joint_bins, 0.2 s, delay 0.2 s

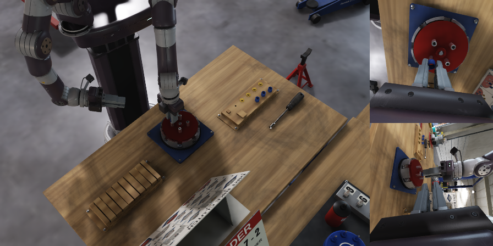R joints 53 43 80 67 -106 -76 81, 315 -179 1039, 56 81 -19, 12 15 98, 12. L joints -31 54 32 67 -1 27 -48, 442 -38 973, 0 1 -100, 98 18 0, 18. Torso joints 930. Base. Camera 1194 -457 2173, -48 30 -82, 56 83 -2

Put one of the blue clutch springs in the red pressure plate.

128 128 128 128 128 128 128 33 128 131 128 126 128 127 128 1 128 128 128 128
